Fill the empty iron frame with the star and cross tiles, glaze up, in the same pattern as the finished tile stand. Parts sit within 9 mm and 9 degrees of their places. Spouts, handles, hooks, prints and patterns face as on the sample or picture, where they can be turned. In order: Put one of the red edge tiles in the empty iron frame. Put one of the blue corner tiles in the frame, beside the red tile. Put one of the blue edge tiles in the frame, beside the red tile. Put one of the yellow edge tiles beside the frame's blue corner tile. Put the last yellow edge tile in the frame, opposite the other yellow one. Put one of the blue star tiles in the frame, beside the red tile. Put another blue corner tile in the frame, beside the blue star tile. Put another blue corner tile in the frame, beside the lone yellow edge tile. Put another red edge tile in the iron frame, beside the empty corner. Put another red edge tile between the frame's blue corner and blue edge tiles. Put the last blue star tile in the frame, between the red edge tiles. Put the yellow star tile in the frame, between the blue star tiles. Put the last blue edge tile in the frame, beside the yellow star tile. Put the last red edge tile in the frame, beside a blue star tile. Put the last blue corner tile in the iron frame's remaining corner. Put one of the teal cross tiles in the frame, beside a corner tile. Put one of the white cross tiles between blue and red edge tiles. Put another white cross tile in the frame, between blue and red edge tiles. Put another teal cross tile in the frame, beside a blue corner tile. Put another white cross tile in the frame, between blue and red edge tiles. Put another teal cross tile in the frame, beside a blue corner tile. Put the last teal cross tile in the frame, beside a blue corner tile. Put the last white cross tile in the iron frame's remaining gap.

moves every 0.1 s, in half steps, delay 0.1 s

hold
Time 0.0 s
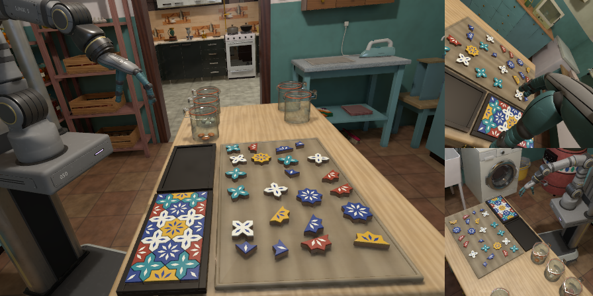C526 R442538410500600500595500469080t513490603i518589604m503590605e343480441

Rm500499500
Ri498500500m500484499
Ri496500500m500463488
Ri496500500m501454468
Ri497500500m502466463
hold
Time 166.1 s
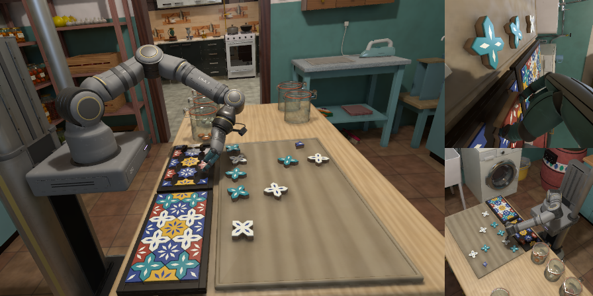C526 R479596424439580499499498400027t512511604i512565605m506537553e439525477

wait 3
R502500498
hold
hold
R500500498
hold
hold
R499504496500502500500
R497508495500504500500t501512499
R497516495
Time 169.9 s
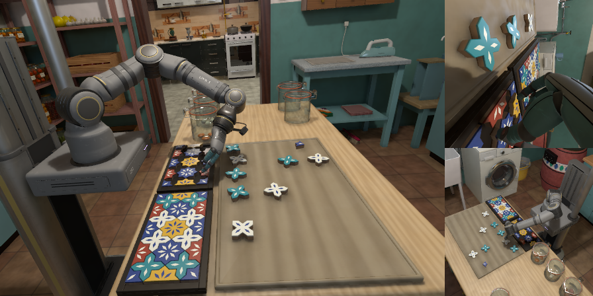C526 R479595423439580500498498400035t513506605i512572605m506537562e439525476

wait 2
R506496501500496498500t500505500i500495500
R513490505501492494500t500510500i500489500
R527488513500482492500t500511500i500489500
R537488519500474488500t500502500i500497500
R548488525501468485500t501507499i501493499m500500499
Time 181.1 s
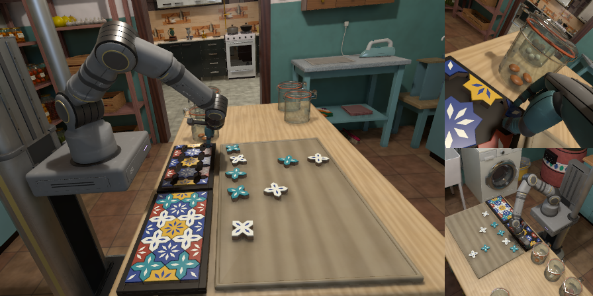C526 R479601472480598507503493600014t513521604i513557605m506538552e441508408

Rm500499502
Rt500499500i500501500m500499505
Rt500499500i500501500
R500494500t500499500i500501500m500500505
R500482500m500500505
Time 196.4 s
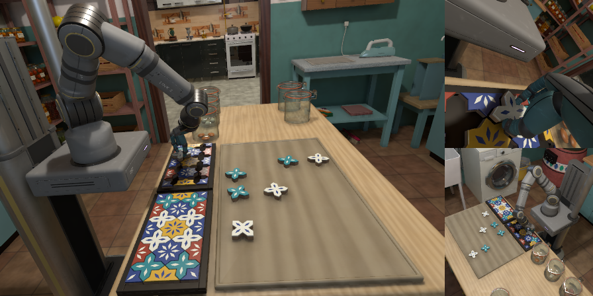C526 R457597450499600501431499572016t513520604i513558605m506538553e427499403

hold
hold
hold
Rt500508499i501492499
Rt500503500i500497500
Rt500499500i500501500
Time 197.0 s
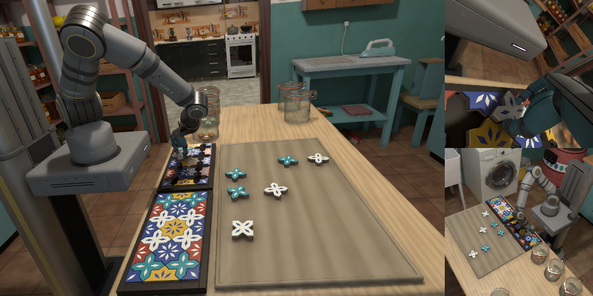C526 R457599450499600501431499573016t513519604i513559606m506538553e428499403

Rt500499500
Rt500498500i500502500
Rt500498500i500502500
Rt500497500i500503500
Rt500498500m500499504
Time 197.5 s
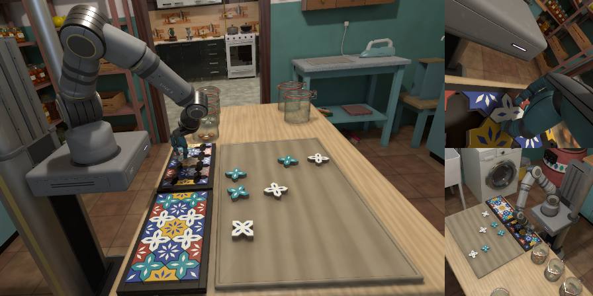C526 R457599450499600501431499573020t513517604i513561606m506538553e428499403

Rm500500505
Rm500500505
R500498500m500500505
R500488500
R504476497500502500500m500499503
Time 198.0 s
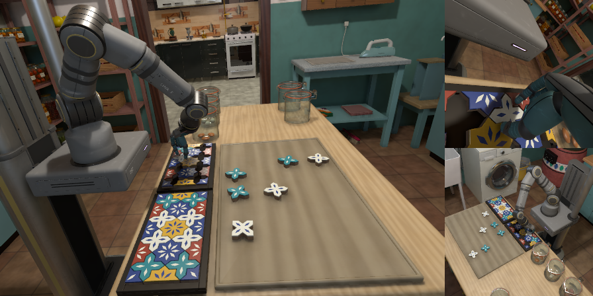C526 R457599450499600501431499573022t512515604i513563606m506537559e428499403

R521466483500512500500
R541464469500524500500m500500502
R558470455500536500500
R567478448500540500500
R570486445500544500500
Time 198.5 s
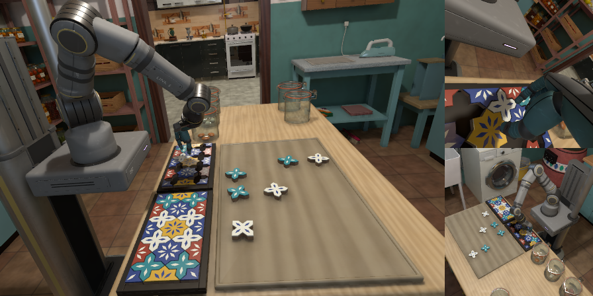C526 R463592445500600500441499581022t512515604i513563606m506537562e424497403

R572492442500544500500
R572494444500544500500
R572496444500544500500
R572498444500544500500
R572500444500544498500
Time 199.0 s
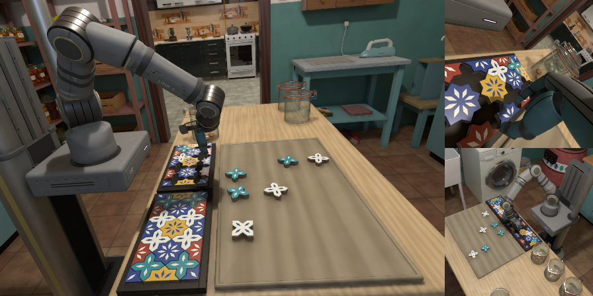C526 R479590432499600501473499596022t512515604i513563606m506537563e425500398

R572500444500544498500
R572500444500544498500
R572502444500544500500
R572502444500544500500
R572504444498544500500
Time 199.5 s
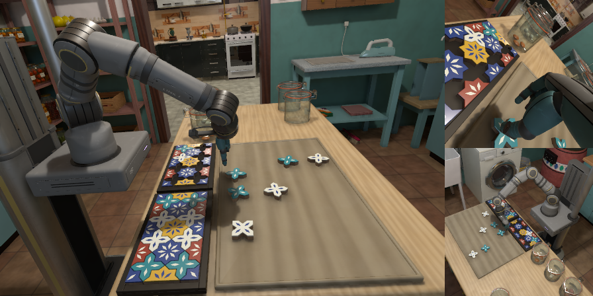C526 R496590419500600501508499600022t512515604i513563606m506537563e428506395

R572506444498544498500
R573506446500544498500
R572508444500544498500
R571510447500542500500
R569512449500542500500
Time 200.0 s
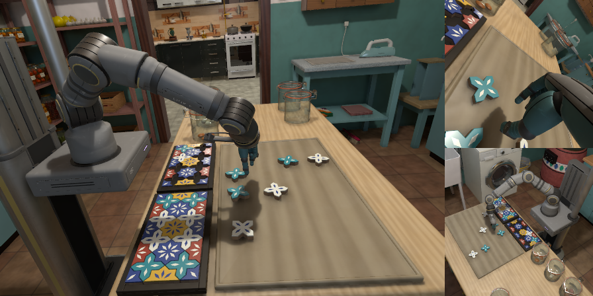C526 R513591406500600501542499591022t512515604i513563606m506537563e434513394

R560512455500536498500
R551514461500530498500
R535514472498522498500
R523516481498516500500
R511510492
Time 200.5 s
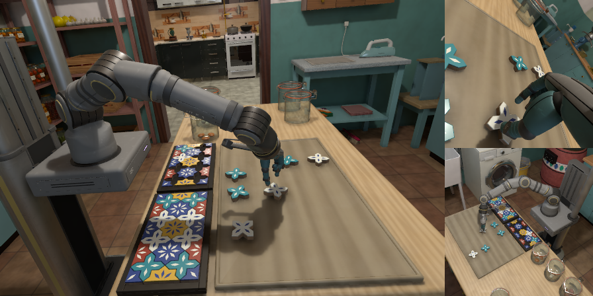C526 R526594396500600501565499576022t512515604i513563606m506537563e440522394

hold
hold
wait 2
R500506500
R500514500
R500524500
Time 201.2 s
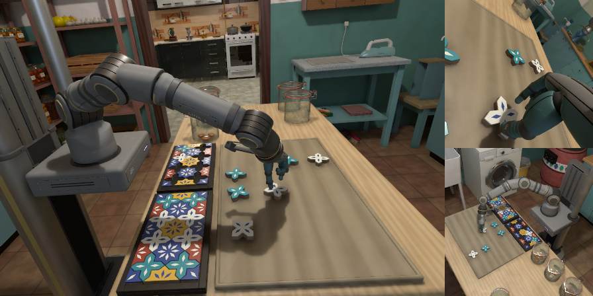C526 R527596395500600500568500574022t512515604i513563606m506537563e441523395

R500528500
R500524500
R500516500
hold
hold
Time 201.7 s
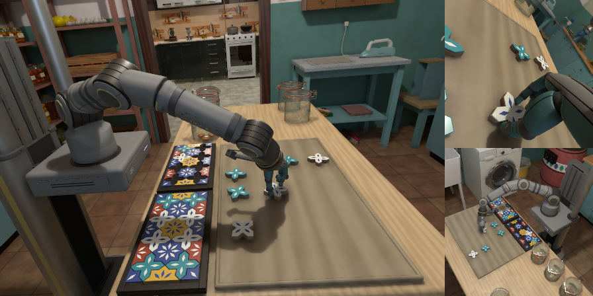C526 R527601395500600500568500574022t512515604i513563606m506537563e442526394

hold
Rt500503500i500496500
Rt500505500i500494500
Rt500505500i500494500
Rt500502500
Rt500504499i500495499m500500499
Rt501508498i501491497m500500497
R500498500t501511498i502488497
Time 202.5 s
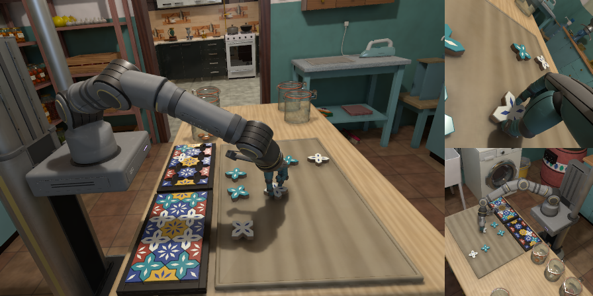C526 R527602395500600500568500574017t512518605i512559606m506537562e442526394

R500490500t501511498m500500497
R500480500t501512498m500500497
R500468500
R496458503m500500497
R476458523
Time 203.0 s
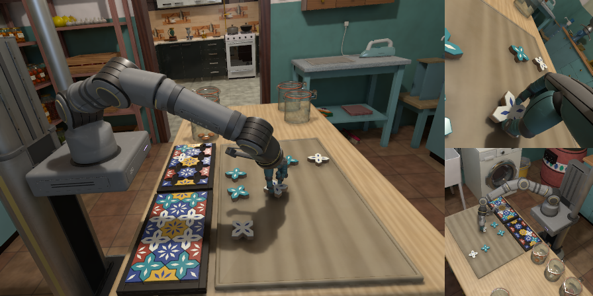C526 R527599395500600500567500574016t513519604i513558605m506537558e442524394

R453466548
R429476572502502500500m500500498
R417486584502504500500
R410494590
R410498590500502502500m500501498
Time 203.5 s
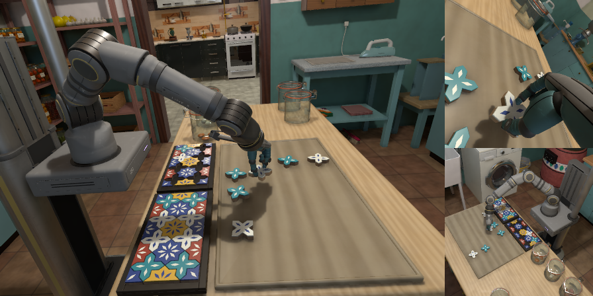C526 R516592406501600501569499573016t513519605i513558605m506537555e432508396

R410500590500502502500
R410502590500504502500
R411504592
R410506590500502502500
R412508587500502500500
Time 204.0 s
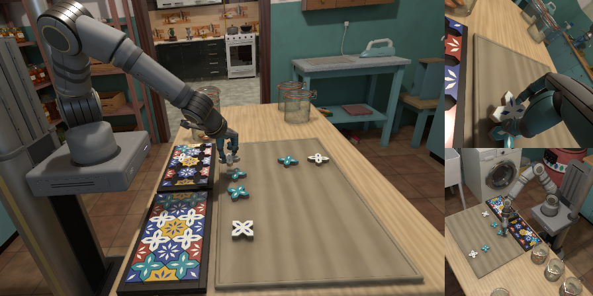C526 R496592427501600500571499571016t513519605i513558605m506538553e419495401

R415510585
R425512574502502502500
R439514560502502502500
R457514541
R475512526
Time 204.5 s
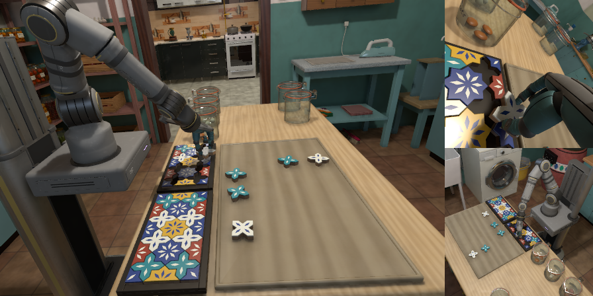C526 R477594446501600500572499569016t513519605i513558605m506538553e412490404

R488506513
R497502505
hold
hold
R502502498500502500500
R502506498500504500500
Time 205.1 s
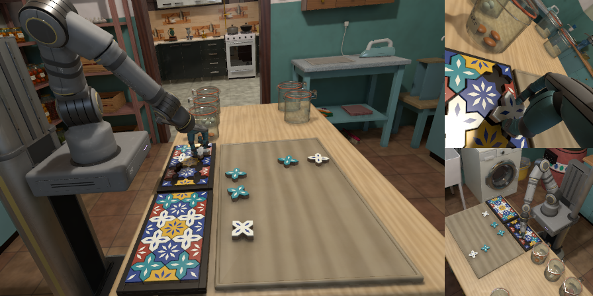C526 R474596450500600501572499569016t513519605i513558605m506538553e412491402

R500508498
R500508500
R500508500
R502508500
hold
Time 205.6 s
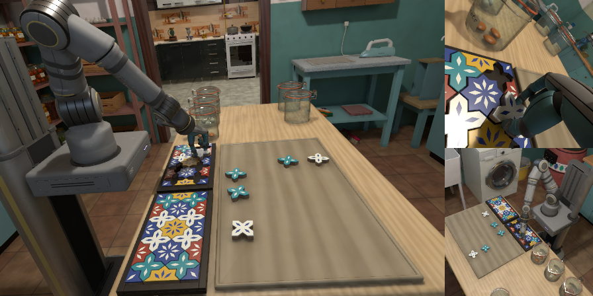C526 R474598449500600501573499568016t513519605i513558605m506538553e413493400

hold
R500500500
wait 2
Rt501505499i500495499
Rt499500500i500499500
Rt500499500i500501500
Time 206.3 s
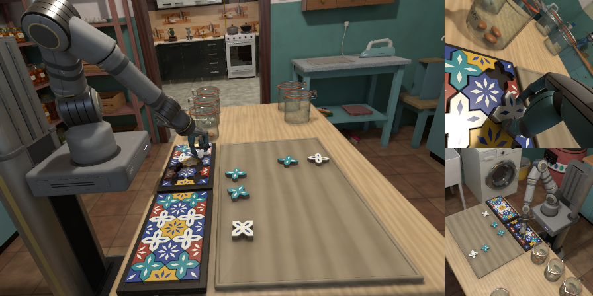C526 R474599449501600501573499568016t513519605i513558605m506538553e413493400

Rt500499500i500502500
Rt500498500i500502500
Rt500497500i500503500
Rt500497500i500503500m500499502
Rm500500505
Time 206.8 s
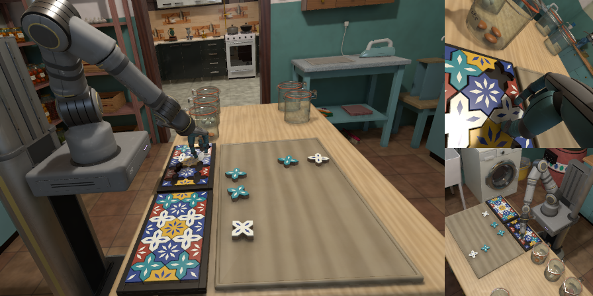C526 R474599449501600501573499568021t512516605i513561606m506538553e413493400

Rm500500505
Rm499500505
R500492500m499499504
R500480500m500499504
R515470495500502502500
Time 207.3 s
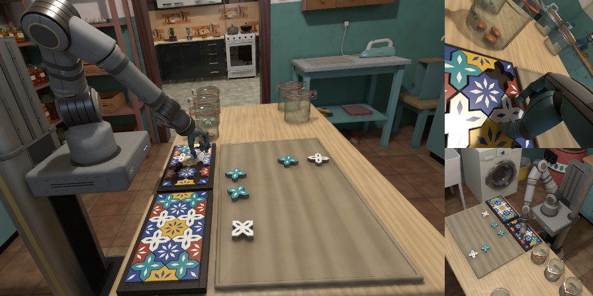C526 R474598449501600501573499568023t512514605i513563606m505537560e413493400

R545462489503506504500
R576464482505512505500t500501500
R601470477507514505500
R615482472507516505500
R621490471507518505500
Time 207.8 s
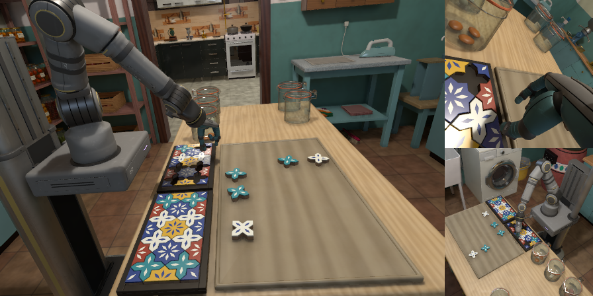C526 R485591447498600503577499563022t513515605i513563606m505537562e415489409

R621496471507518507500
R621500471507518507500
R622504469509518504500
R620506469509518502500
R619510472509518502500
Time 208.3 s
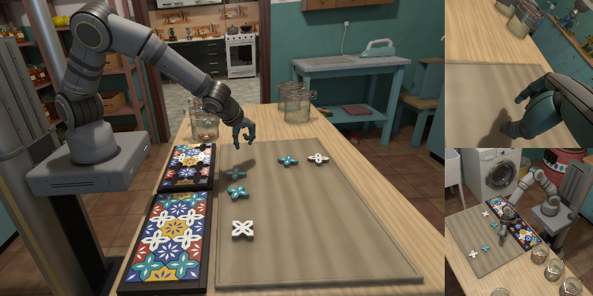C526 R513590440494599510585500552022t513515605i513563606m506537562e432498411

R617514472509518502500
R605518474507516503500
R589520478507514503500
R566518484504510501500
R543518489504508499500
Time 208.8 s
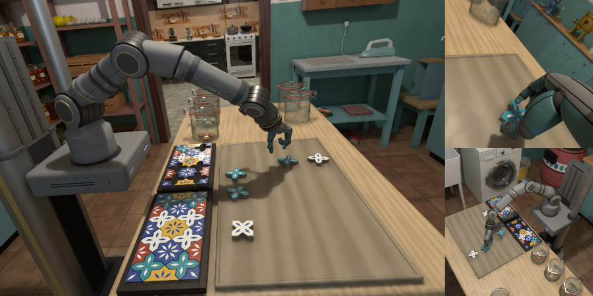C526 R538593434492598517591500541022t513515605i513563606m506537562e448515414

R523516491
hold
hold
hold
hold
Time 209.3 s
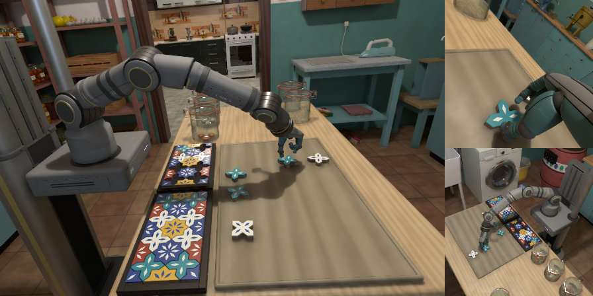C526 R544596433493598519592499538022t513515605i513563606m506537562e452522415

R500506500
R500514500
R500524500
R500526500
R500524500
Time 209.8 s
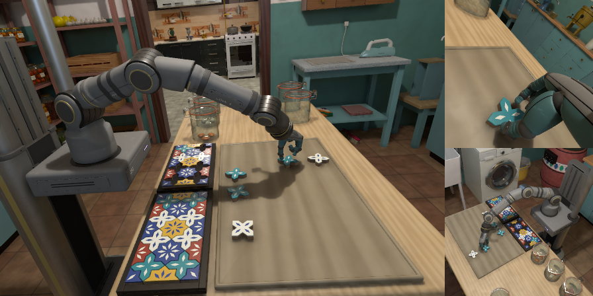C526 R544599433493598519592499538022t513515605i513563606m506537562e452523415

R500516500
hold
hold
hold
Rt500503500i500496500
Rt500505500i500494500
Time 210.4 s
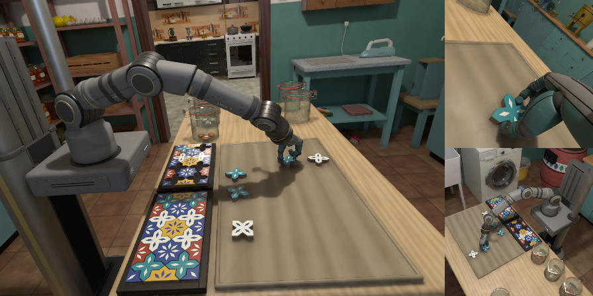C526 R544602433493598519592499538022t513515605i513563606m506537562e453525414

Rt500505500i500494500
Rt500501500i500494500
Rt500504499i500495499
Rt501508498i501492498m500500498
R500498498t501512497i501491497m500500497
R500490498t501511498
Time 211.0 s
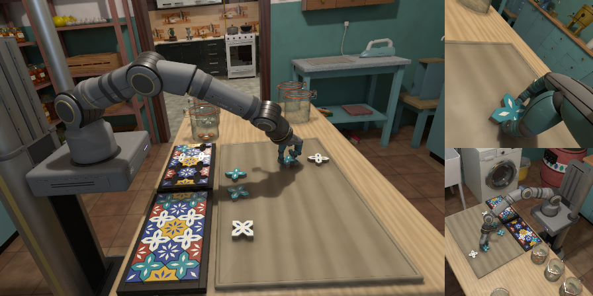C526 R544602433493598519592499538017t513518605i513558606m506537562e453525414

R500480500t500511498i501490498m500500497
R500468500t500507499i501493499
R495458503t500505499i501494499m500500497
R468458515500496500500t501506499
R437466529500490500500t501507499i501492498m500500498
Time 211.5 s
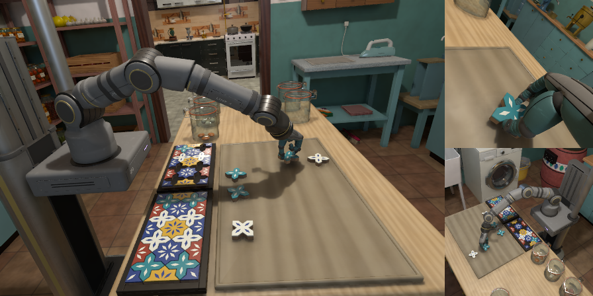C526 R544597433493598519592499538016t512519604i513558606m506537557e452522415

R408478541500486502500t501509499i501491498m500501498
R394486550500482502500t501510498i501490498
R387492554500482502500t501511498i501489498m500501498
R383496555500480500500t501512497i502488497
R383500555500482500500
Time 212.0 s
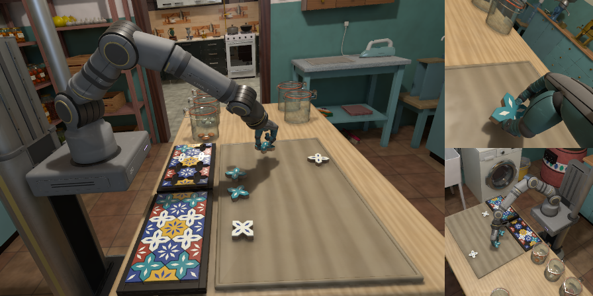C526 R524592442491598518588499547016t513519605i513558606m506538554e441505412

R383502555500482502500
R385504554500482502500i501489497
R385504554502480502500
R387506554502480502500
R390508551500482502500
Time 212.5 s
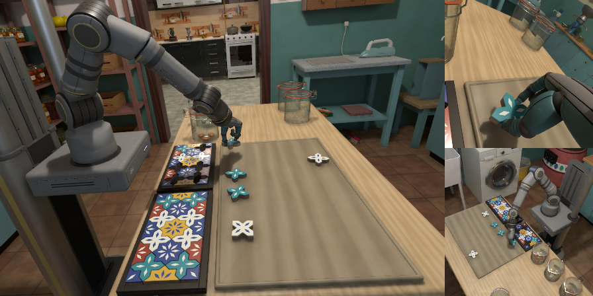C526 R497592455489598517580499560016t513519604i513558606m506538553e428495410

R405512546500484502500
R422512536500488500500
R446512525502492500500
R464512515500494502500
R483508508
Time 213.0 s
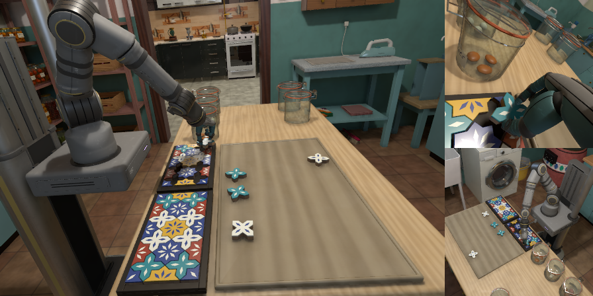C526 R477595465487598515573499568016t513519604i513558606m506538553e422493406

R495504503500498502500
hold
hold
R500502498500502500500
R500504498500504500500
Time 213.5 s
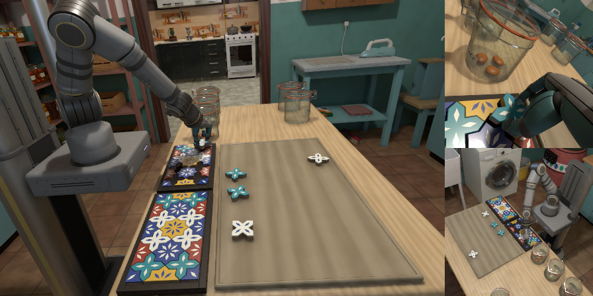C526 R474596466486598515572500570016t513519604i513558606m506538553e422494406

R500508498
R502508498
R502508498
R502506500
R500504500
